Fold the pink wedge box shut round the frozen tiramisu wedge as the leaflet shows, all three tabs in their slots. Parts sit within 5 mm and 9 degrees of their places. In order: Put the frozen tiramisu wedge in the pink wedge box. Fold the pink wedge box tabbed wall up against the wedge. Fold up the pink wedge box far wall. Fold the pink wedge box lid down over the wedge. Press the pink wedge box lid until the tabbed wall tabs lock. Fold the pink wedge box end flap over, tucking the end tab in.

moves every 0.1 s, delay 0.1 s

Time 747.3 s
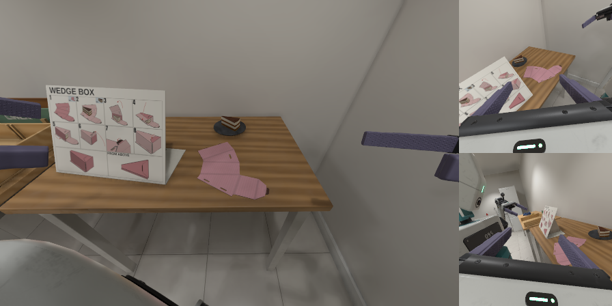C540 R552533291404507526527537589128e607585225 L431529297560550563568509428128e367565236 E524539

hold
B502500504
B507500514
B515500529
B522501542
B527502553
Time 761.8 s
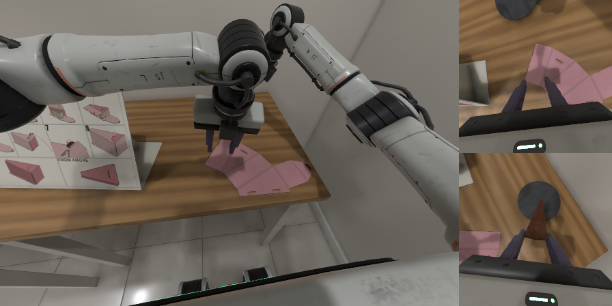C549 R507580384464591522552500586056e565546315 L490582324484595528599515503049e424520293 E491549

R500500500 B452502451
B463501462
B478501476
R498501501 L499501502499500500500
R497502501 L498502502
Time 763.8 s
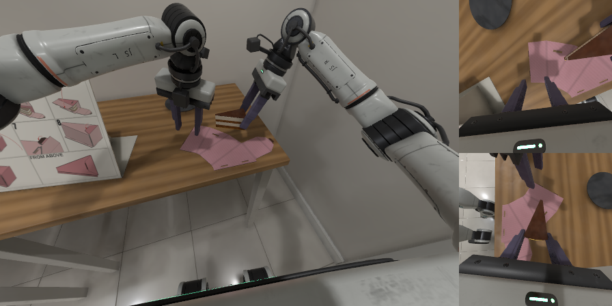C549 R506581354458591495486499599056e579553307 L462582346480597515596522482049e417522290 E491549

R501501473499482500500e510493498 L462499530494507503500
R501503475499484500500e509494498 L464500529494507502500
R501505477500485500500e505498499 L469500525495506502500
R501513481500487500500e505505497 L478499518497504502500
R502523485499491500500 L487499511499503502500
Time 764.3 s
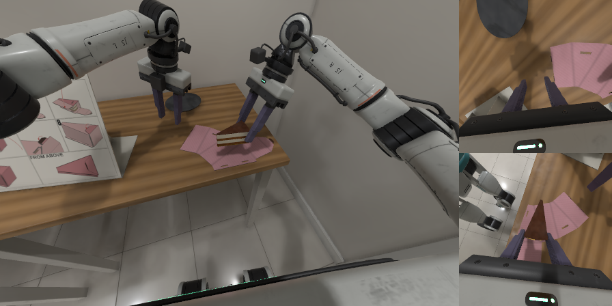C549 R507583340462591482455499590056e583551305 L444582360478597506592523469049e421523291 E491549

R501521492499495500500 L494500506
R500515498 L498500502
R500508500
R500503500
hold
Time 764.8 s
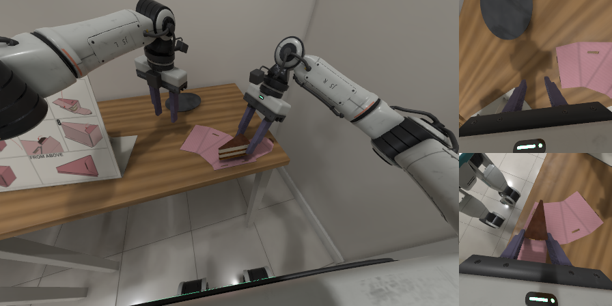C549 R507591337464591479450500586056e585555304 L441582362477597506591524467049e423524291 E491549

hold
hold
hold
R499499501
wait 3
R500508499
R499515499500499500500
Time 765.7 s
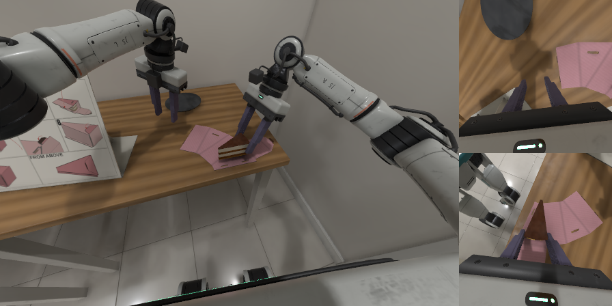C549 R507591337464591479450500586056e584555304 L441582362477597506591524467049e423523291 E491549

R499514500
R499509500500499500510
hold
R500502500
hold
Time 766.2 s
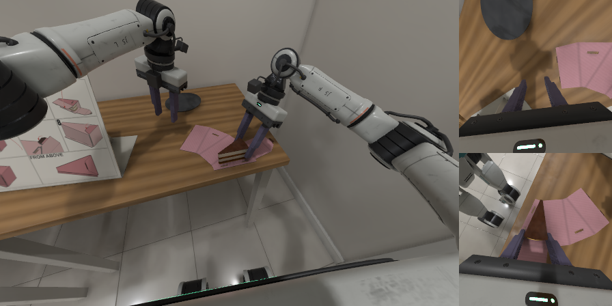C549 R506597337464591478449500586056e584558303 L441582362477597506591524467049e423523291 E491549

hold
hold
hold
hold
R505500503 L503507500
R511500506 L506515499
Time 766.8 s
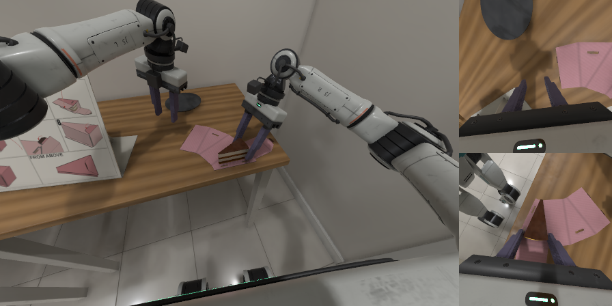C549 R507597337464591478448500586066e584558303 L442582362477597507591524467049e423523291 E491549

R515500508500496500500 L509522498
R516501509500490500500 L509525498
R514503508500484500500 L506522499
R510506505500482500500 L504517500
R505507503500488500500e494492504 L501512500
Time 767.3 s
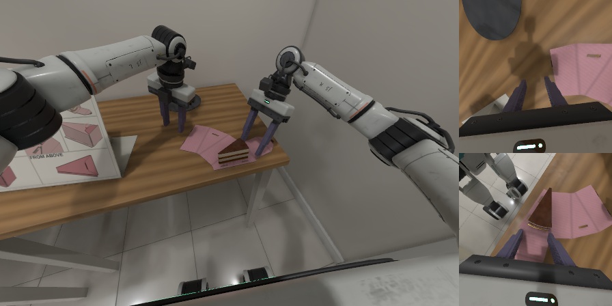C549 R514598341468591472434500575066e584556304 L445593362476597506591524467049e424529292 E491549

R502507501e501494501 L500509500
R501508501 L500505500
R501510500
R501511500
hold
hold
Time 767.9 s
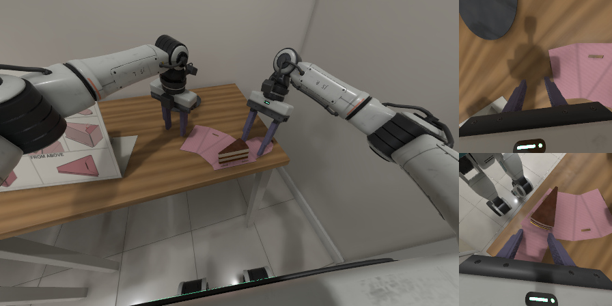C549 R515599342470590470429500570066e582554306 L446597362477597507591524467049e424531293 E491549

hold
hold
L500501502
hold
L500501502
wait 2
R501507500 L500502500
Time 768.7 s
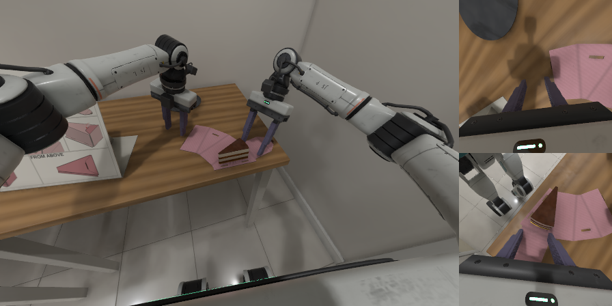C549 R515599342470590470429500570066e582554306 L446597362477597507591524467049e424531293 E491549

R501503500 L501504500
R501499500 L501504500
R502497500 L502503499
R502500500 L501503499
R501505500 L501503499
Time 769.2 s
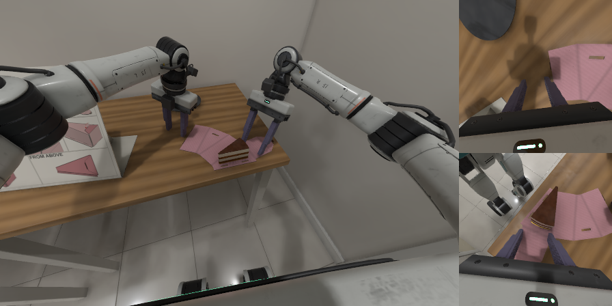C549 R515598342470591470429500570066e582553305 L446598362477597506591524467049e424531292 E491549

R501509500 L502503500
R501510500 L502503500
R501511500 L504503499
L505503499
L506503499
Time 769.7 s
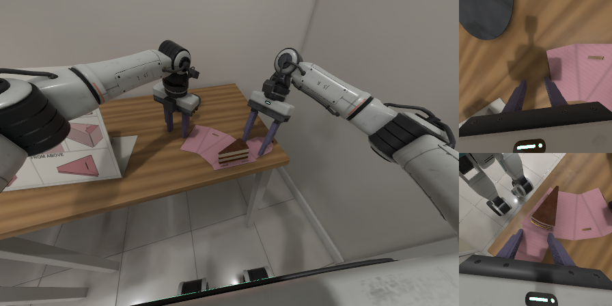C549 R516599342470591470429500571066e583554305 L447599362476597507591525467048e424532293 E491549

L507502499500501499500
L506499500503502498500
L503496501507502497500
L501494501511503495500
L501495501514504493500
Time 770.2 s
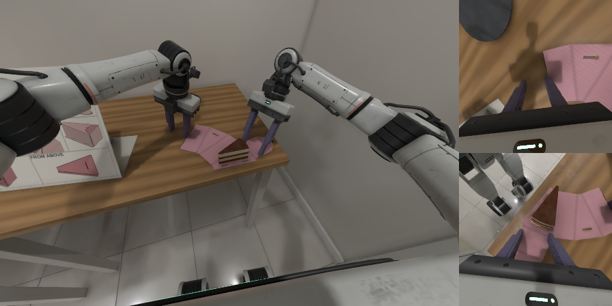C549 R516599342470590470429500571066e583554305 L449598361478597513591525467048e419531292 E491549

L501496500515504492500
L501496500516504492500
L501496501515504492500
L501497500514503493500
L501497498511496493500
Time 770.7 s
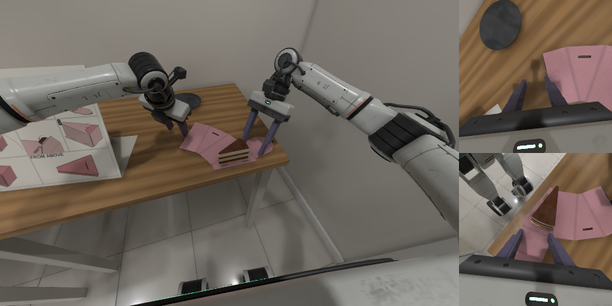C549 R516599342470590470429500570066e583554306 L449595361493590543592522467049e397532283 E491549

L500497496506489492500
L499495496502487490500
L499494496500489488500
L501492498497495486500
L503492498495501484500
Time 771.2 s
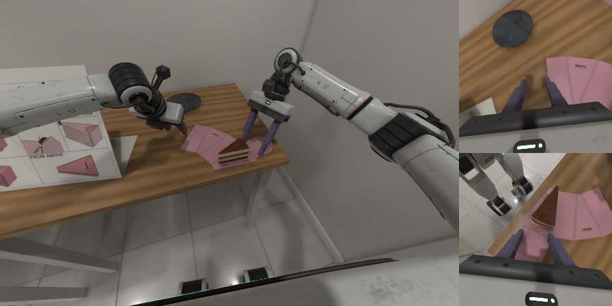C549 R516599342470590470429500570066e583554305 L449592359501585553599509485049e389534277 E491549

L505491498495504483500
L507491498495506483500
L509490498496508484500
L510487497498510486500
L513485496499512488500
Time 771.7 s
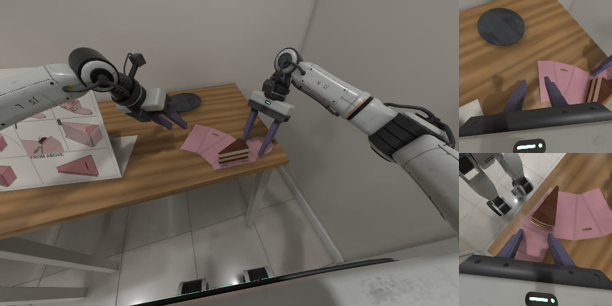C549 R516599342470590470429500570066e583554305 L452587357531585544595477478049e383538271 E491549

L515483495501513490500
L519481492503515493500
L523480490505517497500
L527481487505518499500
L529482483503518500500
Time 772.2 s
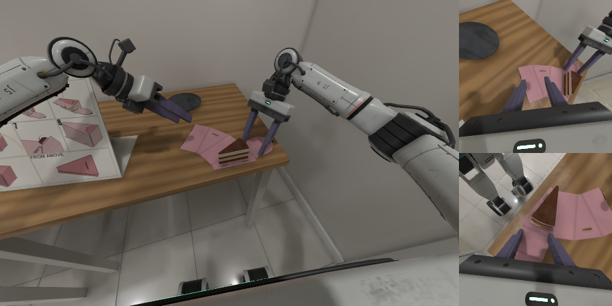C549 R516599342470590470429500570066e583554306 L461576353554577535581464453049e382540270 E491549

L528485480501518500500
L528489479499518500500
L527493480498518501500
L527496481497517502500
L526502483497515503500e518494514
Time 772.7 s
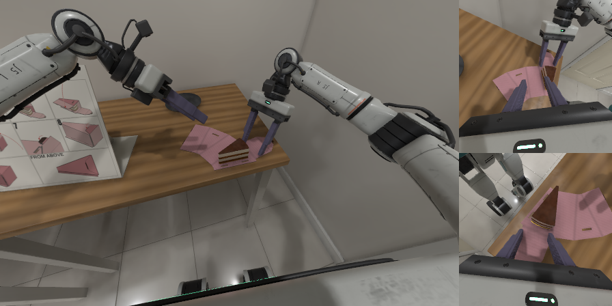C549 R516599342470590470429500570066e583554306 L477568342563576516560466428049e388538276 E491549

L525507484498512503500
L525510484499510503500
L524512484500510504500
L523514487502508505500
L520515490505504507500
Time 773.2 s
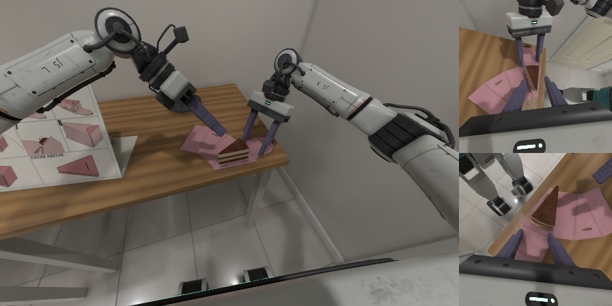C549 R516600342470590470429500570066e583554305 L491572332559580499544467416049e397537283 E491549

L514513495508500508500
L508510499510496509500
L505508501512494509500
L504507501514494509500
L503507501514493510500
